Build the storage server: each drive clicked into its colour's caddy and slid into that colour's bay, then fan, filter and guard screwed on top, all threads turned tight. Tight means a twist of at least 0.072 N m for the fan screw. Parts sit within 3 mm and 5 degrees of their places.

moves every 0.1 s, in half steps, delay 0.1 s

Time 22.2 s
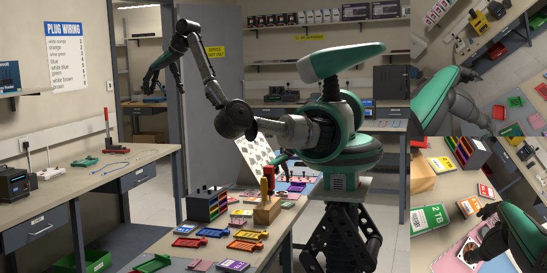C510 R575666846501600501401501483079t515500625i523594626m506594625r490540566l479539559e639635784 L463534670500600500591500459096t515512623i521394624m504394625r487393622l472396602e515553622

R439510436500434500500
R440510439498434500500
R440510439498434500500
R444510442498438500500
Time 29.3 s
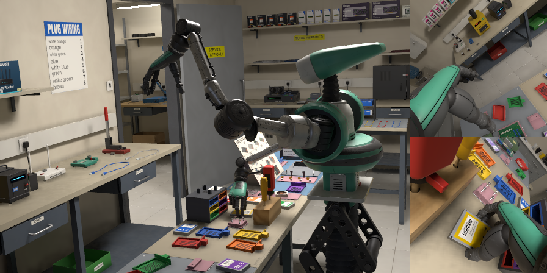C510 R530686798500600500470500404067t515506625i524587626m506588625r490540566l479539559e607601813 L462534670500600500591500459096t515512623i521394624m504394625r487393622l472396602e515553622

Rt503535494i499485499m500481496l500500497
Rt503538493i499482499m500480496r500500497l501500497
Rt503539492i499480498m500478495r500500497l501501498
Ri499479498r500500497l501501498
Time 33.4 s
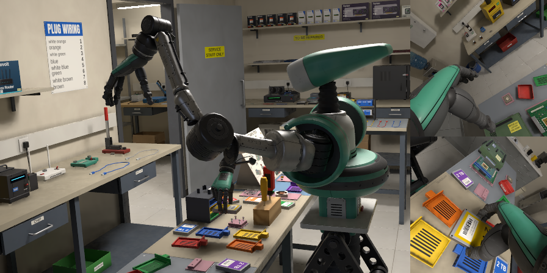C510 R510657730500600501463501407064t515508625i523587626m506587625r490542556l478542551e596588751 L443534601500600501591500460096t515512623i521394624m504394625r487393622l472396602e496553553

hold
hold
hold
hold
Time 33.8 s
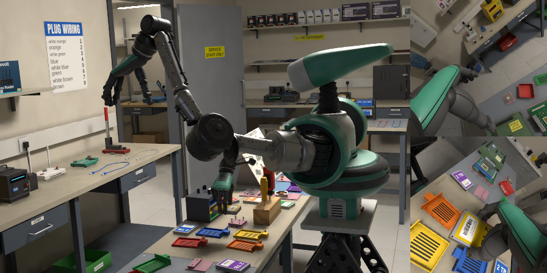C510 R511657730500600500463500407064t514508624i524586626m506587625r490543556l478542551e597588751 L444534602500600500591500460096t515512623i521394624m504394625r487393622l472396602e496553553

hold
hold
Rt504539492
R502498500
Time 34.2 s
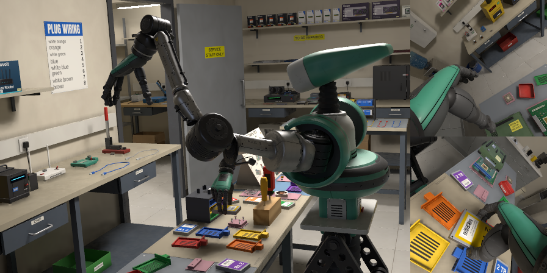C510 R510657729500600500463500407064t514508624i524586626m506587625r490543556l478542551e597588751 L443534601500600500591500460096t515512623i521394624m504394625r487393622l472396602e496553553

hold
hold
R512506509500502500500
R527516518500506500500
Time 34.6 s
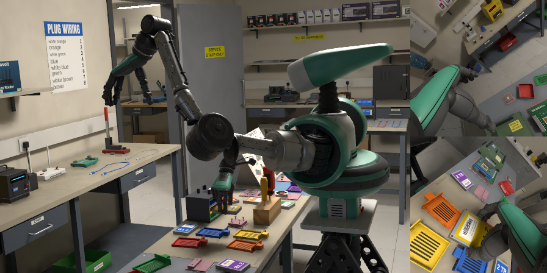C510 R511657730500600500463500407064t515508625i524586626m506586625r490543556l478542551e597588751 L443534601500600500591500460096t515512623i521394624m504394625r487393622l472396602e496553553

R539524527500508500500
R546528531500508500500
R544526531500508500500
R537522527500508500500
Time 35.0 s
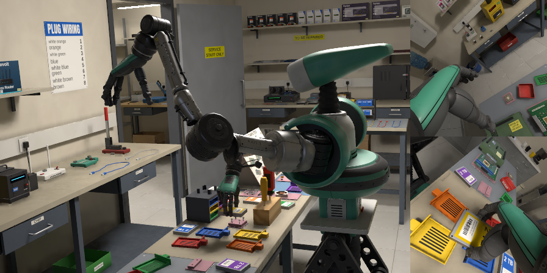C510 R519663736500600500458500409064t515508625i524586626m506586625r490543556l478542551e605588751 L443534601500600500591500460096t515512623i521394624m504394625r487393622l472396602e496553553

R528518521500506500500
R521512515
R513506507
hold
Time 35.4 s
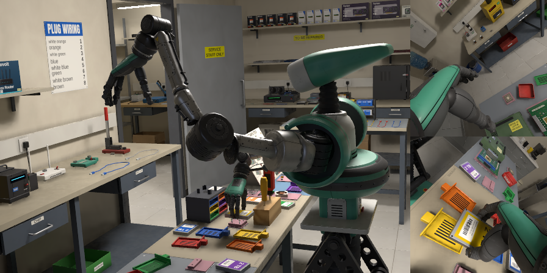C510 R524666740500600500455500411064t515508625i524586626m506586625r490543556l478542551e609588752 L443534601500600500591500460096t515512623i521394624m504394625r487393622l472396602e496553553

hold
R510514492499502504500
R522532485498502508500
R531546481498500510500
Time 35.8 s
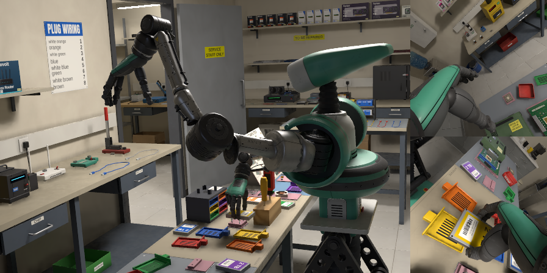C510 R526669739498600500454499411064t515508625i524586626m506586625r490543556l478542551e611588751 L443534601500600500591500460096t515512623i521394624m504394625r487393622l472396602e496553553

R531548483498498510500
R524546485498500508500
R514540491499500506500
R507530496
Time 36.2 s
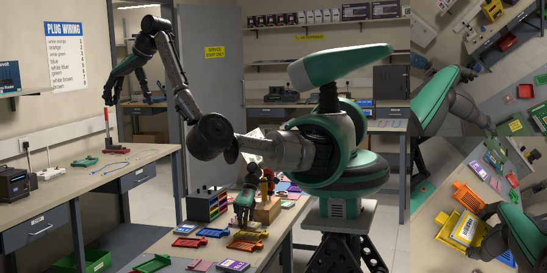C510 R531679735492600498454495411064t515508625i524586626m506586625r490543556l478542551e614590751 L444534601500600500591500460096t515512623i521394624m504394625r487393622l472396602e496553553

R503522497
R506512499
R512504503
R510500500507500496500
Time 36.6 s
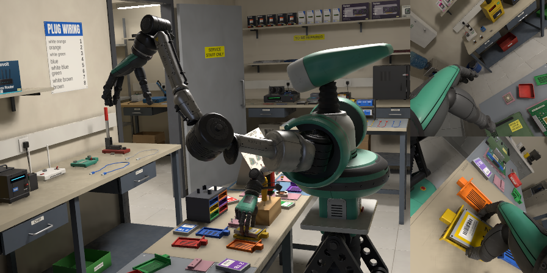C510 R532683735491600498455494411064t515508625i524586626m506586625r490543556l478542551e614591750 L443534601500600500591500460096t515512623i521394624m504394625r487393622l472396602e496553553

R503502497512502493500
R497502497507502489500
R494502499498500489500
R496500501e481500502
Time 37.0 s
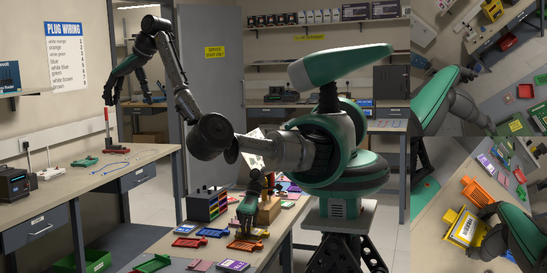C510 R533684735497600503454501411064t515508625i524586626m506586625r490543556l478542551e612592750 L444534601500600500591500460096t515512623i521394624m504394625r487393622l472396602e496553553

R498500500499500498500
R500500500
hold
Rt502530495i499485499m499484497
Rt500510500i500495500m500494500
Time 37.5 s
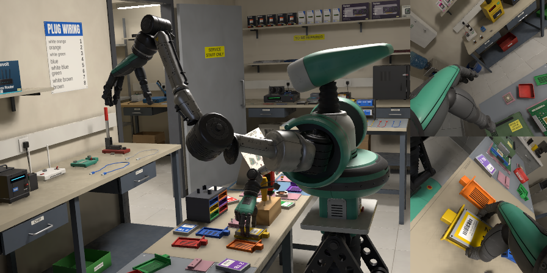C510 R532684735499600501454501411065t515507624i524586626m506586625r490543556l478542551e611591751 L444534601500600500591500460096t515512623i521394624m504394625r487393622l472396602e496553553

Rt500499500i500501500m500501500
Rt500499500
Rt500499500i500502500m500502500
R500500500t500499500i500503500m500502500
Rt500495500i500506500m500506500r500499501l500499501
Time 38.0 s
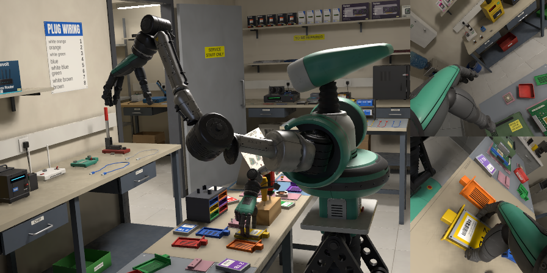C510 R532684735499600501454501411070t515504624i524589626m506588625r490543556l478542551e611591751 L443534601500600500591500460096t515512623i521394624m504394625r487393622l472396602e496553553

Rt500496500i500507500r500499502l500499504
Rt500498500i500503500m500502500r500498506l500499503
Rt500501500i500499500m500499500r500499504l501499505
R500498500i500497500l501499504
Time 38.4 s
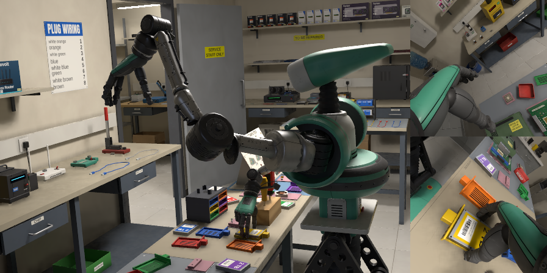C510 R532684735499600501454501411078t515500624i524594626m506592625r490541561l478540555e611591751 L443534601500600500591500460096t515512623i521394624m504394625r487393622l472396602e496553553

R500492500r500498503l501499504
R500484500t500501500r500498503
R501480502499500498500r500499503
R501478504l500500501
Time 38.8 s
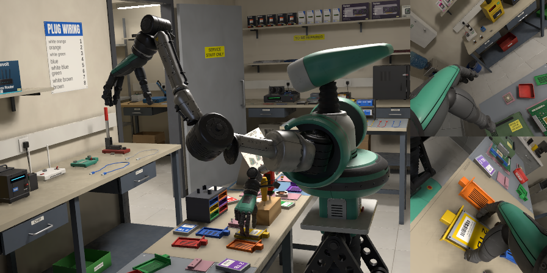C510 R533682735500600501454501411076t515502624i524592626m506592625r490539564l479539559e612590751 L443534601500600500591500460096t515512623i521394624m504394625r487393622l472396602e496553553

Rr500501501
R500494500498500500500r500501501
Rr500501501
hold
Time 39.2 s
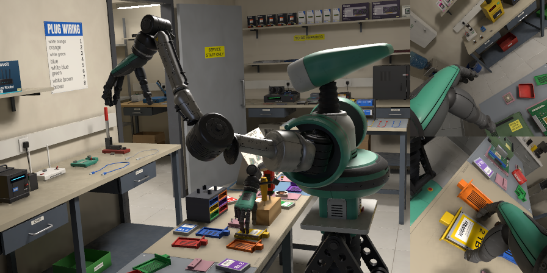C510 R533680735500600500454500411075t515502624i524592626m506592625r490540565l478539560e612590751 L443534601500600500591500460096t515512623i521394624m504394625r487393622l472396602e496553553

Rt500503500i500498500m500497500r500500501
R500502500t500508500i500492500m500492500
R500504500t500512500i500489500m500488500
Rt500511500i500489500m500488500
Rt500504500i500499500m500498500
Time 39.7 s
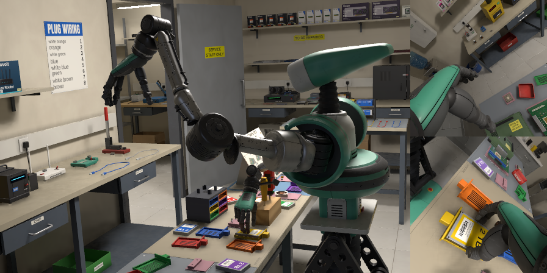C510 R533680735500600500454500411053t515513624i524581626m506580625r490540566l478539560e612590751 L443534601500600500591500460096t515512623i521394624m504394625r487393622l472396602e496553553

R500500500t501516498i499493499m500493498r500501498l501500498
Rt500502500i500497500m500498500r500501500l501500500
R500502500t500507499i500494499m500494499
Rt499495501i501500500m500501501r500500501l500500501
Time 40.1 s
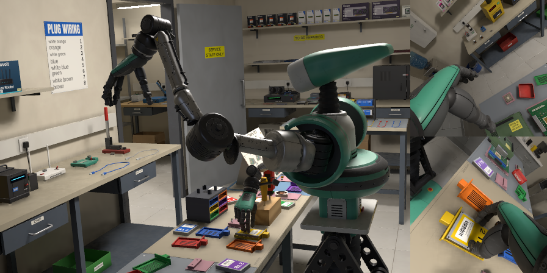C510 R532681735500600500454500411041t516520624i524576625m506576625r490541566l479539559e612590751 L443534601500600500591500460096t515512623i521394624m504394625r487393622l472396602e496553553

R500504500
R500506500
R500510500
R500516500
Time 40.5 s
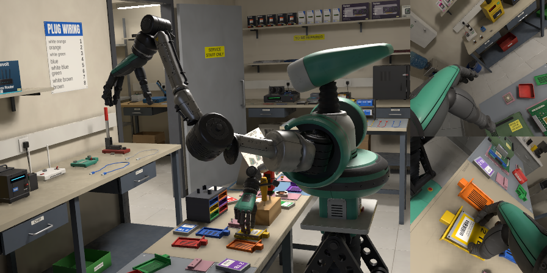C510 R532682735500600500454500411045t515517625i524577625m506577625r490541566l479539560e611591751 L444534601500600500591500460096t515512623i521394624m504394625r487393622l472396602e496553553

R502520500i499500500
R502526500
R501532502i499501501
R503534503t500501500
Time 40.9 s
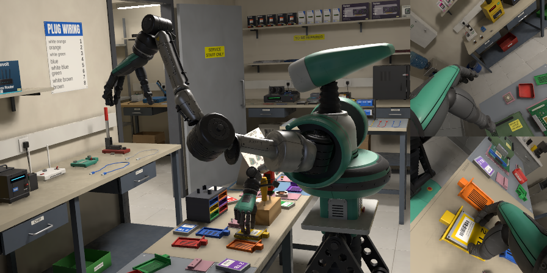C510 R532682735500600500454500411045t515516624i524576625m506576625r490541566l479539560e611591751 L444534600500600501591500460096t515512623i521394624m504394625r487393622l472396602e496553553

Rm500502501
Ri499502501
Ri499503501m500503501
Rt499502500
R503530503500502500500t499499500i499507501m500506501
R503508503500504500500t499493500i499514501m500514501
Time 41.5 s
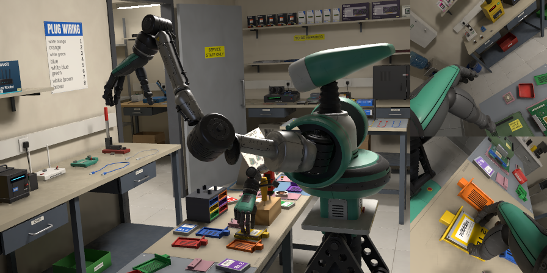C510 R532682735500600500454500411045t515516624i524575625m506576625r490541566l479539560e611591751 L444534600500600501591500460096t515512623i521394624m504394625r487393622l472396602e496553553

R503478503500508498500t500485500i498522500m500521500
R498436500500526500500t500480500i499529498m501527499
R498400500502544500500i500514499m500514499
R503382497502556500500t500493500i501502500m500503500
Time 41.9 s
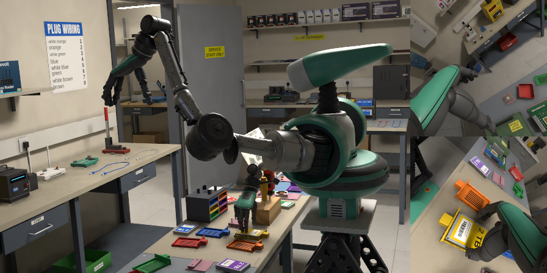C510 R532674736500600500443500418088t514499625i522601625m506601625r490541566l479539560e619584751 L443534602500600500591500460096t515512623i521394624m504394625r487393622l472396602e496553553

R503376497500562502500i501495501m500496501
R500374498500564502500
R500376500498564500500m500498500
R498378500498564500500
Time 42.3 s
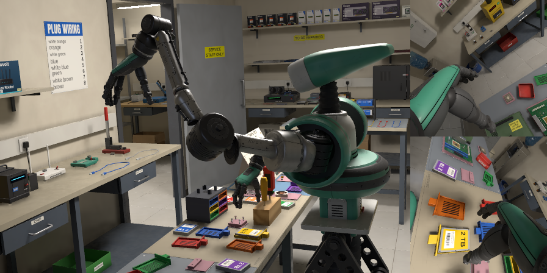C510 R533648735500600501413500450089t515495625i523598625m506599626r490541566l479539560e633572748 L444534601500600500591500460096t515512623i521394624m504394625r487393622l472396602e496553553

R498378500498564500500
R499376498498564500500e534484485
R500376498498564501500
R500376498498564501500
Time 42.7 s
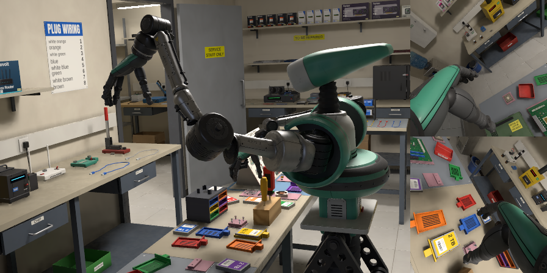C510 R532622735500600501400500494089t515495625i523598625m506598625r490541566l479539560e641568745 L443534601500600500591500460096t515512623i521394624m504394625r487393622l472396602e496553553

R500380498498564500500
R503386497498564500500
R507408496498564500500
R507486496499564498500
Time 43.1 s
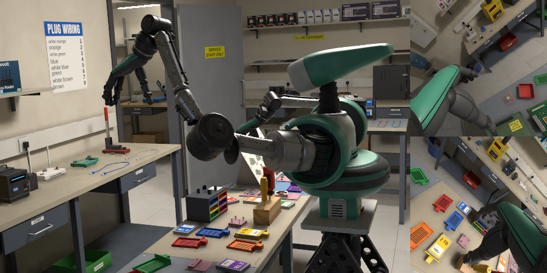C510 R533597735499600500408499540089t515495625i523598625m506598625r490541566l479539560e636568747 L444534601500600500591500460096t515512623i521394624m504394625r487393622l472396602e496553553

R505570497500564498500
R501618496500564498500
R500626498498562500500
R500626500498562500500
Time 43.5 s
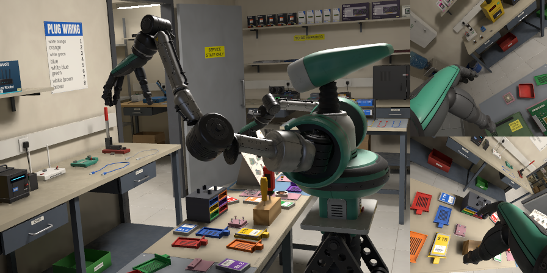C510 R534611735500600501436499577089t515495625i523598625m506598625r490541566l479539560e627572750 L444534601500600500591500460096t515512623i521394624m504394625r487393622l472396602e496553553

R500626500500564500500
R499626498500564500500e424560507
R500628498500564498500e426564501
R500624500500562498500e430564494
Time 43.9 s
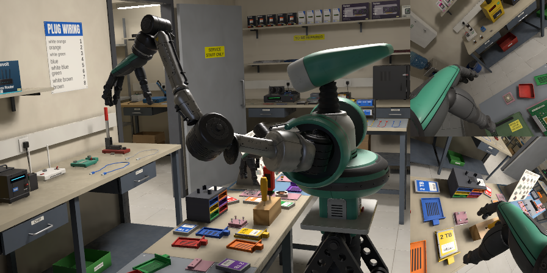C510 R534637735500600500477500597089t515495625i523598625m506598625r490541566l479539560e613584752 L443534601500600500591500460096t515512623i521394624m504394625r487393622l472396602e496553553

R500622500500562500500e435566487
R500612500502558500500e444560483
R502600499502552500500
R502584499500544500500
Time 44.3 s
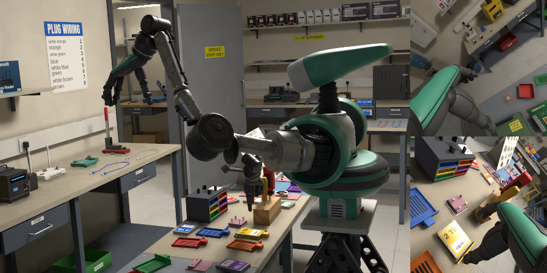C510 R534662735500600500520500598089t515495625i523598625m506598625r490541566l479539560e601597748 L443534601500600500591500460096t515512623i521394624m504394625r487393622l472396602e496553553

R502572500500536500500
R500554500500528500500
R500540500500520502500
R500520500500512502500
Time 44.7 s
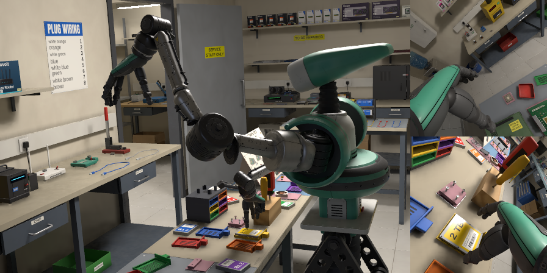C510 R534676735501600500544500590089t515495625i523598625m506598625r490541566l479539560e596604745 L443534601500600500591500460096t515512623i521394624m504394625r487393622l472396602e496553553

hold
R500500500
hold
R500502500
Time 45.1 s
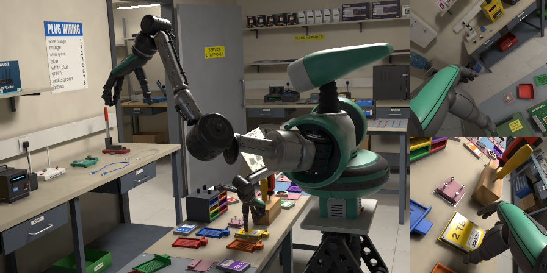C510 R534678735500600500547500588089t515495625i523598625m506598625r490541566l479539560e596605745 L444534601500600500591500460096t515512623i521394624m504394625r487393622l472396602e496553553

R499514498
R497528495
R499534498
R500534500
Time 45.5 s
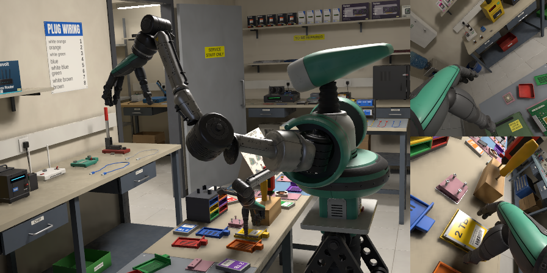C510 R534682734500600500547500588089t515495625i523598625m506598625r490541566l479539560e595607743 L443534601500600500591500460096t515512623i521394624m504394625r487393622l472396602e496553553

R500528498
R500518500
R500508500
hold
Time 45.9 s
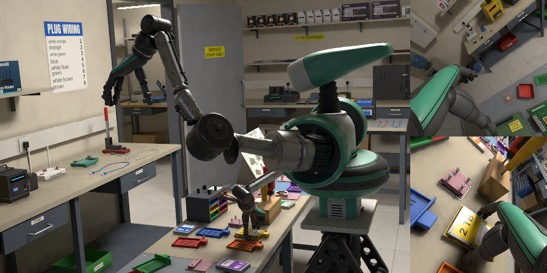C510 R534686734500600500547500588088t515495625i523598625m506598625r490541566l479539560e595608742 L444534601500600500591500460096t515512623i521394624m504394625r487393622l472396602e496553553

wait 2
Rt500505500i500495500m500494500
Rt500510500i500489500m500488500
Rt500511500i500488500m500487500
Rt501511500i500501500m500488501
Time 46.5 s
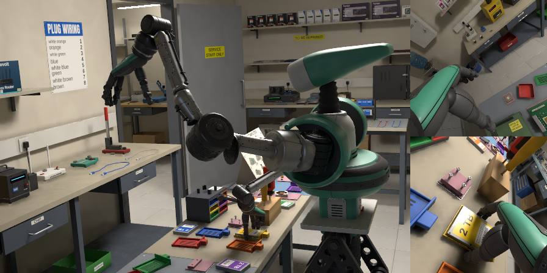C510 R534686734500600500547500588075t514501624i523590625m506591625r490541566l479539560e595608742 L444534601500600500591500460096t515512623i521394624m504394625r487393622l472396602e496553553

Rt501500500i501500500m500499500
Rt501515500i500491500m500492499r500500499l500500499
Rt501531498i499482500m500484498r500500497l501500497
Rt502544493i498478498m499478496
Ri498479499r500500497
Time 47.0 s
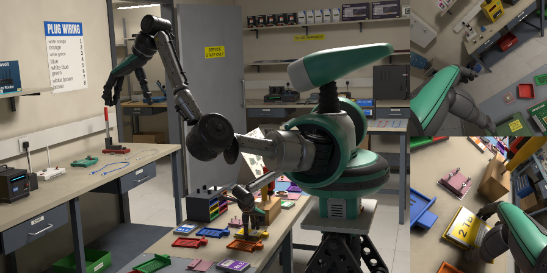C510 R534686734500600500547500588072t515502624i524589626m506589625r490541564l479539558e595608742 L444534601500600500591500460096t515512623i521394624m504394625r487393622l472396602e496553553

Rt503545492i498478498m499478496r500500497l501500497
Ri499478498
Rm500478496r500500497
R502500500r500500497l500500498
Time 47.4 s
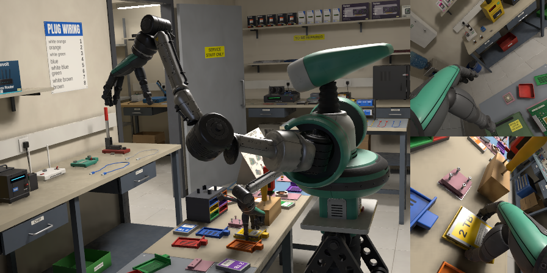C510 R534686734500600500547500589071t515503625i524589625m506589625r490540560l480539555e595608742 L443534601500600500591500460096t515512623i521394624m504394625r487393622l472396602e496553553

R502494500
R502482500
R500464502r500501498l500501499e500482510
R496444509
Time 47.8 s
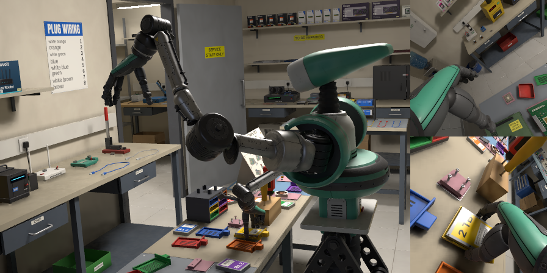C510 R534683734500600500547500588071t515503625i524588625m507589625r490540558l479539553e595607743 L443534601500600500591500460096t515512623i521394624m504394625r487393622l472396602e496553553

R493426521
R488412534r499501499l500501499
R485402546
R479406563
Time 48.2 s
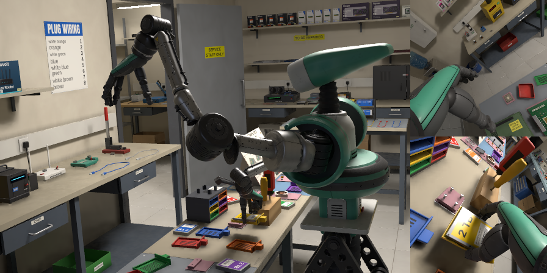C510 R532666741500600500547500589071t515503625i524588625m507589625r490542557l478541552e597600747 L443534601500600500591500460096t515512623i521394624m504394625r487393622l472396602e496553553

R474424578r500502499l500501499
R471450588
R470476592501500502500e492478506
R472492584
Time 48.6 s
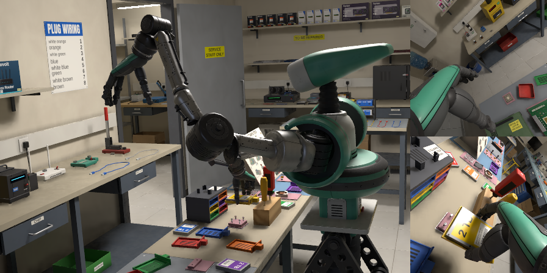C510 R525655758500600500547500589071t515503625i524588625m507589625r490543556l478542551e597594749 L443534601500600500591500460096t515512623i521394624m504394625r487393622l472396602e496553553

R477498573
R481500557
R486498544
R492498527
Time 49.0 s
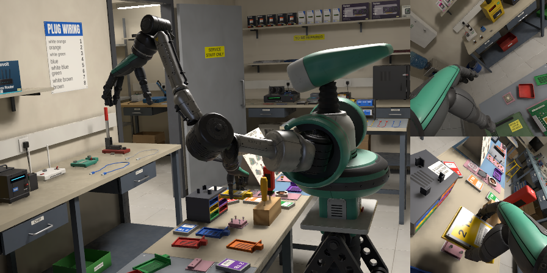C510 R521655772499600500547500589071t515503625i524588625m507589625r490543556l478542551e594593749 L443534601500600500591500460096t515512623i521394624m504394625r487393622l472396602e496553553

R495498511
hold
hold
hold
R495518503500500498500
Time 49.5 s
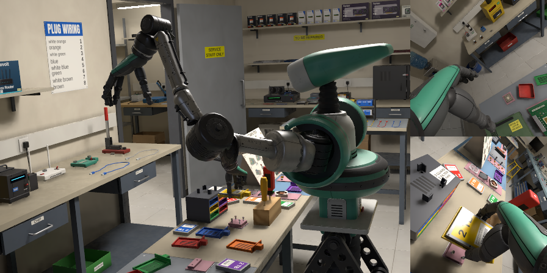C510 R520655773499600500546500589071t515503625i524588625m507589625r490543556l478542551e594593749 L443534601500600500591500460096t515512623i521394624m504394625r487393622l472396602e496553553

R490536506499500496500
R484550509497500495500
R481552510495500495500
R481552510497500495500
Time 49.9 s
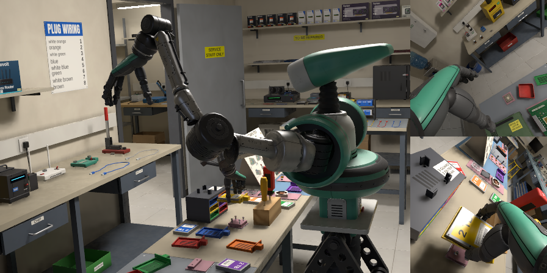C510 R518663774502600499546500589071t515503625i524588625m507589625r490543556l478542551e588597746 L443534601500600500591500460096t515512623i521394624m504394625r487393622l472396602e496553553

R481546510499500496500
R479532510499500498500
R482518508
R488504506
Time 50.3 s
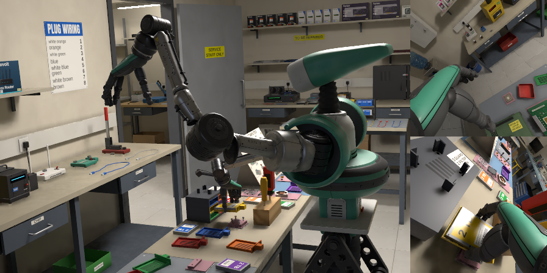C510 R514672777505600497547501588071t515503625i524588625m507589625r490543556l478542551e581600742 L443534601500600500591500460096t515512623i521394624m504394625r487393622l472396602e496553553

R496500501
hold
hold
hold
hold
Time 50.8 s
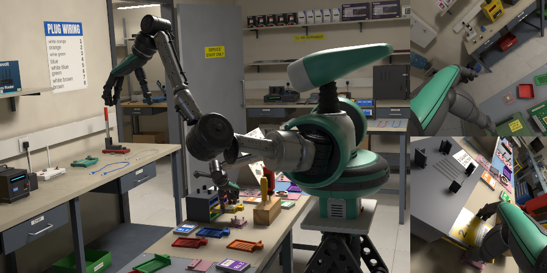C510 R513673777505600497547501588071t515503625i524588625m507589625r490543556l478542551e580601742 L443534601500600500591500460096t515512623i521394624m504394625r487393622l472396602e496553553

R500496500
hold
hold
R502496499
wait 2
R498498501
R493498503
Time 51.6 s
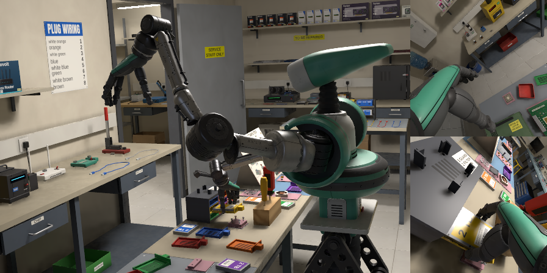C510 R513673777505600497547501588071t515503625i524588625m507589625r490543556l478542551e580601742 L443534601500600500591500460096t515512623i521394624m504394625r487393622l472396602e496553553

R489498504
R489498504501498502500
R489498504
R491498504501500502500e490494498
